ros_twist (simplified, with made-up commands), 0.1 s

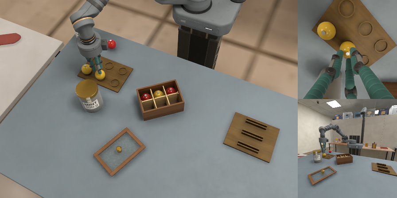R 560 -277 79, 0 0 -100, -100 7 0, 21. Base. Camera 1156 337 1142, -44 -27 -86, -44 90 -5

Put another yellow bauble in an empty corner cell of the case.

twist: {linear: {x: -0.002, y: -0.003, z: -0.022}, angular: {x: 0.00, y: 0.00, z: 0.00}}
gripper: {position: 0.021}
cmd_vel: {linear: {x: 0.000, y: 0.000}, angular: {z: 0.00}}
